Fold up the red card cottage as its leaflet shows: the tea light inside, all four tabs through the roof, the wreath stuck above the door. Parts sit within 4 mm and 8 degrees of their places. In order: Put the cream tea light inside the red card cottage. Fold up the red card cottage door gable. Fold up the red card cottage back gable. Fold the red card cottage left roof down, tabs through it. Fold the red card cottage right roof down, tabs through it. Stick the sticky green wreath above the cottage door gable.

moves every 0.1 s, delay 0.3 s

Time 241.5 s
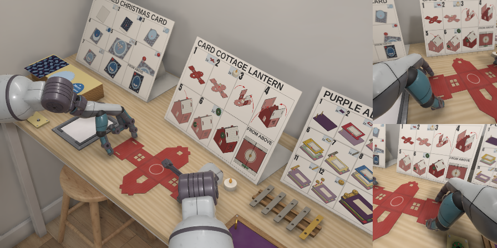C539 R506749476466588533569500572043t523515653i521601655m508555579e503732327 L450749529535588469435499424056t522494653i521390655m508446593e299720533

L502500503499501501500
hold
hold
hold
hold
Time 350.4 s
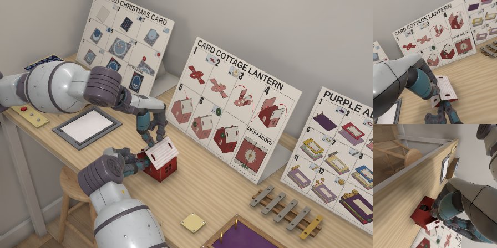C539 R469737493570546554433516573000t521547654i525566655m509554588e496746353 L479724503511599491436500423001t521457653i524426655m509446593e355706534

Lt499504501
R502501502
Lt498506501i499499500
R503501502
Li499500500
Lt499507501
hold
Lt499507501
Lt499507501
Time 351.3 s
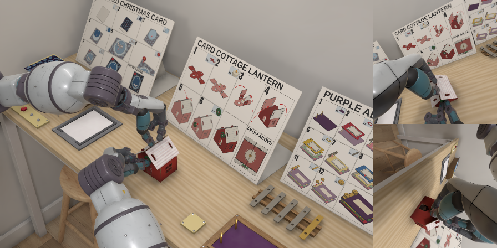C539 R469737493570546554433516573000t521547654i525566655m509554588e496746353 L479724503511599491436500423002t521458653i524425655m509446593e355706534

Li499500500
Lt500501500i500502499
Lt501496500i501505499m500500496
Lt501496499
hold
Lt500503501i500497501m500500503
R501501500 Li499496501
Li499495501
Lt499504501i499495501
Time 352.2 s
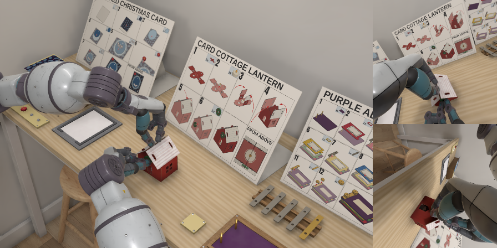C539 R469737493570546554433516573000t521547654i525566655m509554588e496746353 L478724503511599491436500423000t522456652i525429654m509446589e355706534

hold
Lt499505502i499495502
R500501500
Lt499506502
Li499495501
hold
